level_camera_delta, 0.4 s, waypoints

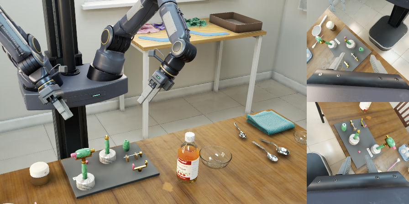R -299 620 1127, 58 76 -30, 0 -37 -93, 40. L -18 565 1159, -58 81 -5, 36 31 88, 72. Base. Camera 794, 1 45 89, 100 -2 0

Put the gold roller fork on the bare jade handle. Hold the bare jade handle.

R556551495508523452500 L491568414491545455500 B500500500
